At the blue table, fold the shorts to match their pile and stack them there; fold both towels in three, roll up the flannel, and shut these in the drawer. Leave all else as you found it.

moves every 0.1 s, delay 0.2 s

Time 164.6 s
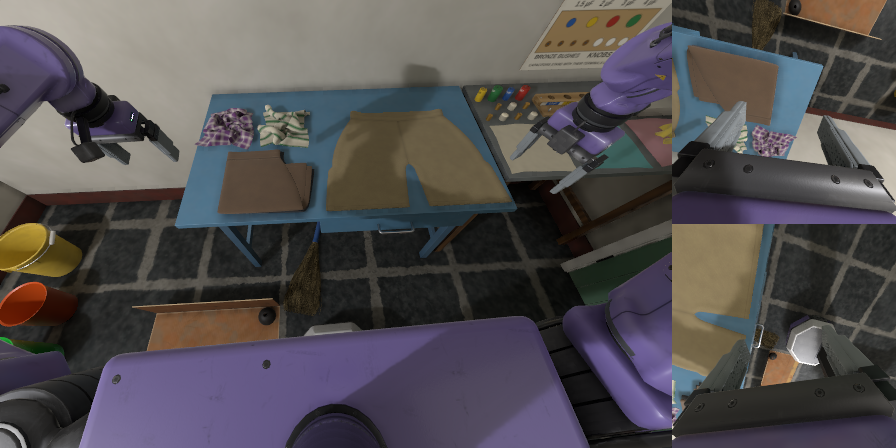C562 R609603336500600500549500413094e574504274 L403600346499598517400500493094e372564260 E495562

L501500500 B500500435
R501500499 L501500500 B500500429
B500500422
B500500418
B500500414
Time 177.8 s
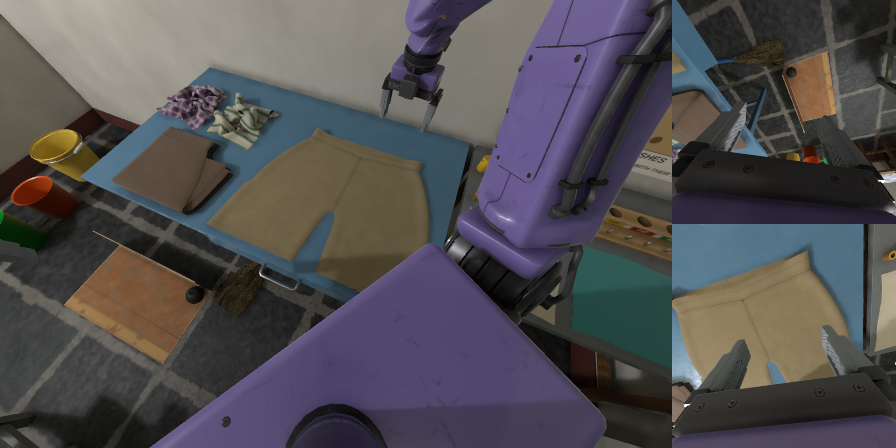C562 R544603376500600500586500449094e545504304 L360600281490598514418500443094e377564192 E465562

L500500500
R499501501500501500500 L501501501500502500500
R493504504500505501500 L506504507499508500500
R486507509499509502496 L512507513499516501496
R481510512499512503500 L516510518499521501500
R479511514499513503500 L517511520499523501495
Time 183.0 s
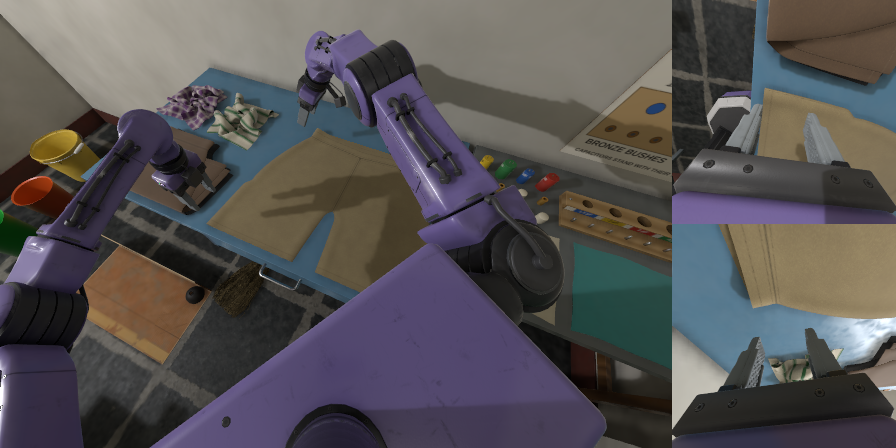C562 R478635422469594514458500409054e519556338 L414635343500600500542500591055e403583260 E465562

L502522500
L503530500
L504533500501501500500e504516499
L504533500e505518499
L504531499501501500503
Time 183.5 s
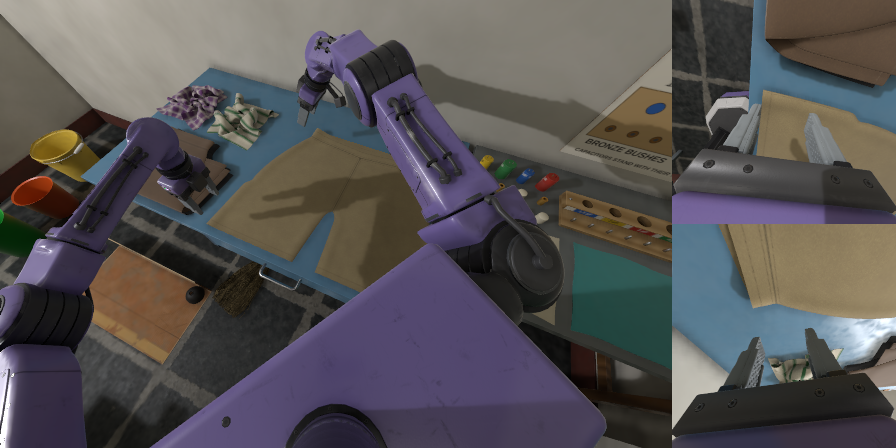C562 R478635422469594514458500409054e519556338 L415641343500600499542501591058e404585260 E465562

L502522500
L501511500500500500500
hold
hold
hold
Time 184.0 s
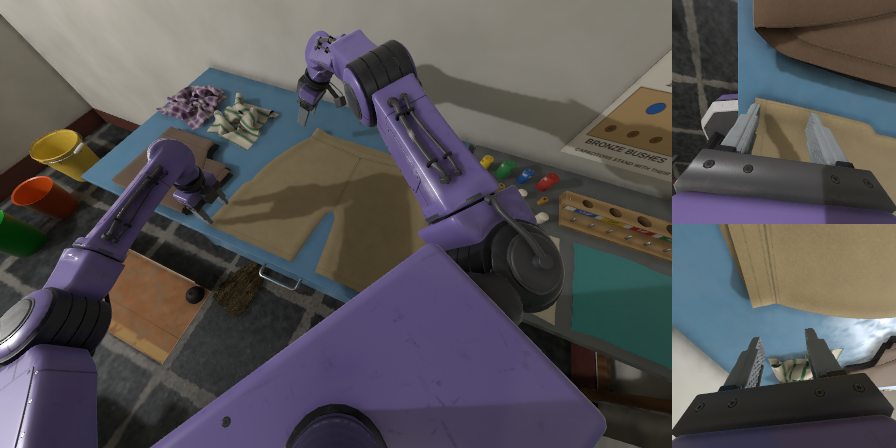C562 R478635422469594514458500409054e519555338 L416652343500600500543500590061e406590259 E465562

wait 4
L500502499
L500503499
L500505499
L500505500
L500506500
L500506500
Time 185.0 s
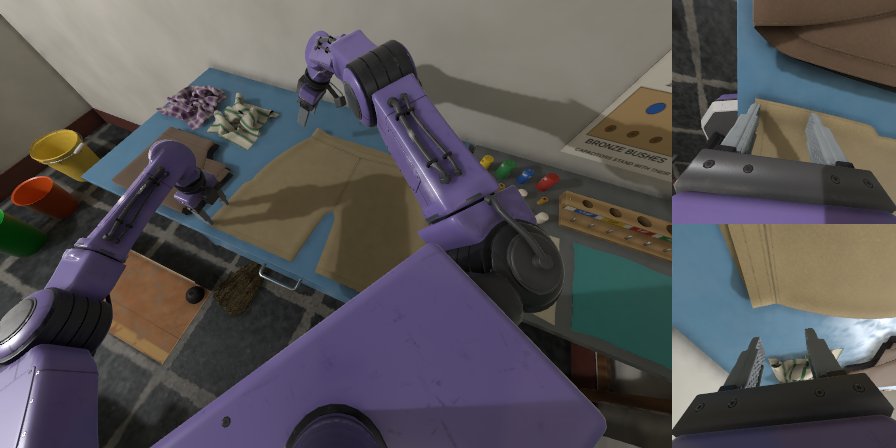C562 R478635422469594514458500409054e519556338 L416653343500600500543500590061e406591259 E465562

L500505500
L500505500
L500505500
L500505500
L501505500500500500497
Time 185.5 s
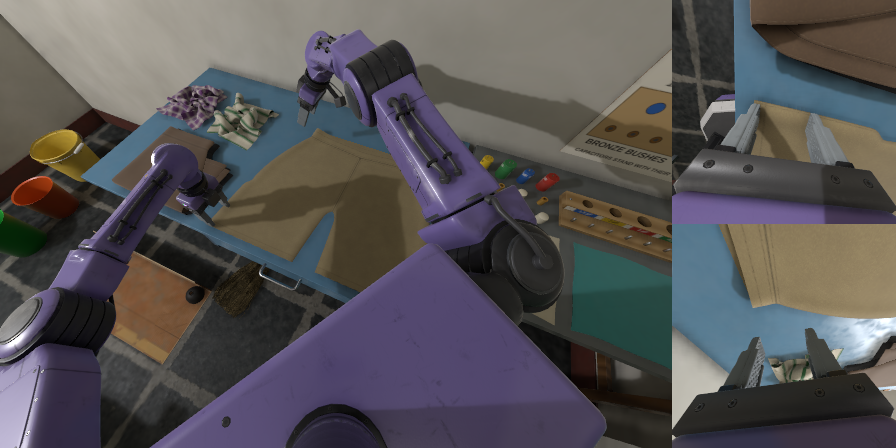C562 R478635422469594514458500409054e519556338 L416656343500600500543500590061e407592260 E465562

L501505500500500500496
L500506500
L500500500500500500503
hold
hold
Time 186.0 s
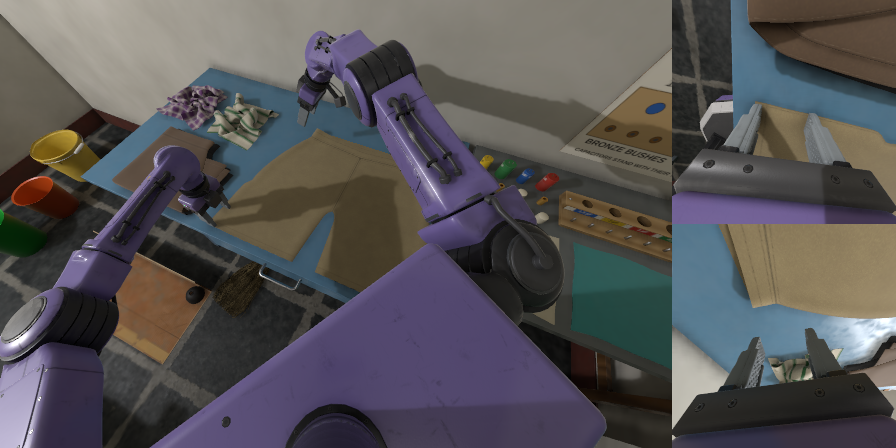C562 R478635422469594515458500409054e519556338 L416657343500600500543500590057e407592260 E465562

hold
hold
hold
hold
L499501500
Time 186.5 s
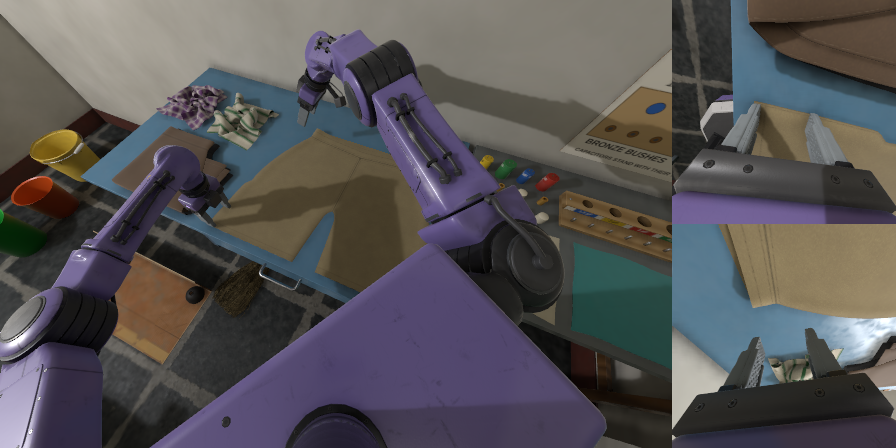C562 R478635422469594515458500409054e519556338 L416657343500600500543500590060e407592260 E465562

L500502499
L500503499
L500503500500500500490
L500503501500500500490
L501503502500500500492
L501503503
L501503504500500500492
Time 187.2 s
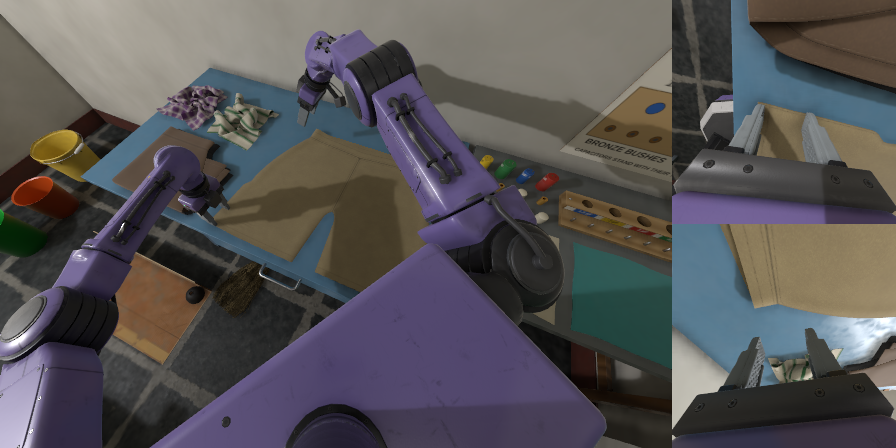C562 R478635422469594515458500409054e519556338 L416657343500600500543500590043e407592260 E465562

L501503504
L501503504501500500493
L501503504
L501503504501500500491
L502503504
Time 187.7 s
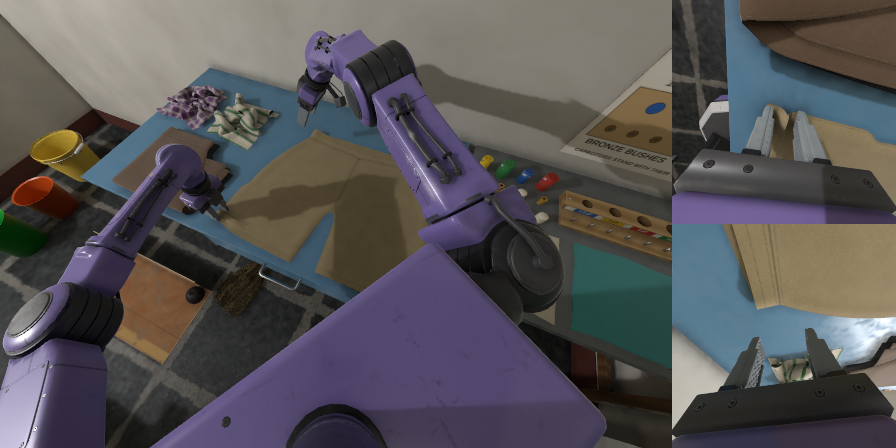C562 R478635422469594515458500409054e518556338 L416657344500600500542500591028e409591261 E465562

L502503503500500500493
L502503504
L501503503500500500495
L501503504
L501503503500500500495
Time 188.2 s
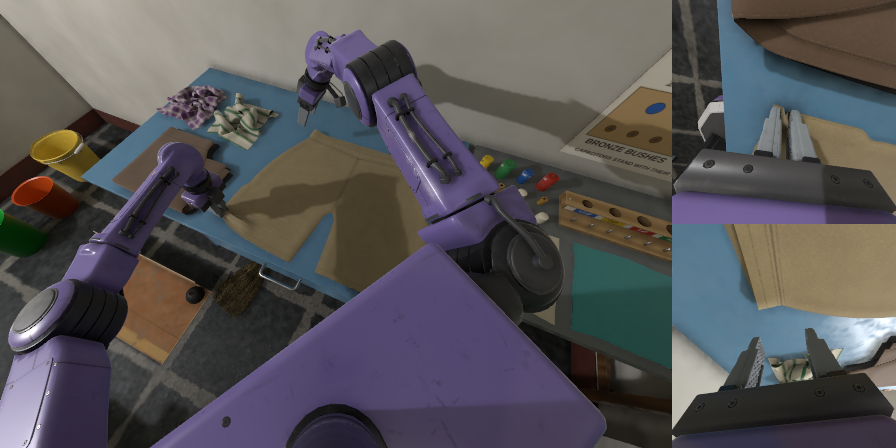C562 R478635422469594515458500409054e519556338 L417657346500600500543500590007e410591263 E465562

L502503504
L502504504
hold
L501503502
hold
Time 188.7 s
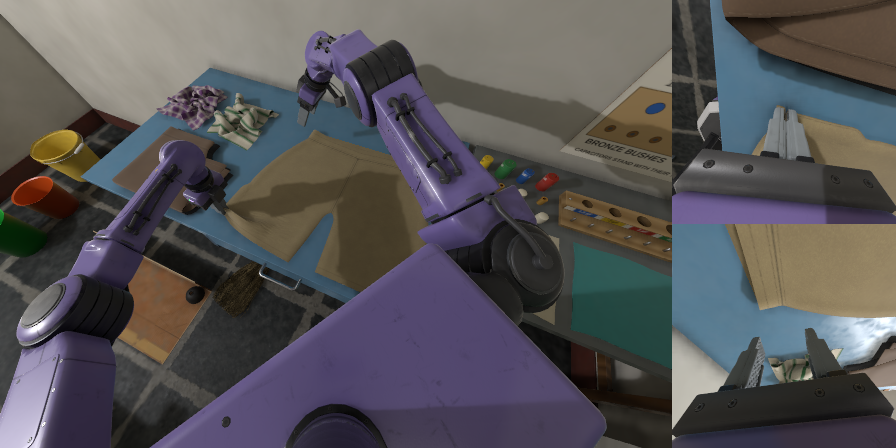C562 R478635422469594515458500409054e519556338 L418657347500600500543500590004e412591264 E465562

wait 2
R502510501500500500503
R504520501500500499504
R506529501499500499500
R506531501
R506531501499500499500
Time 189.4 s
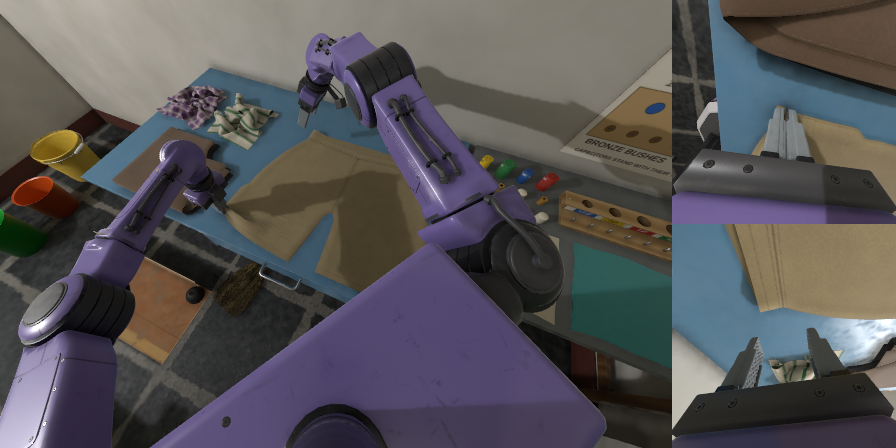C562 R479637422469594515458500409058e519557339 L418657348500600500543500590004e413591265 E465562

R506529500
R505521500
R502511500500500500503
hold
hold
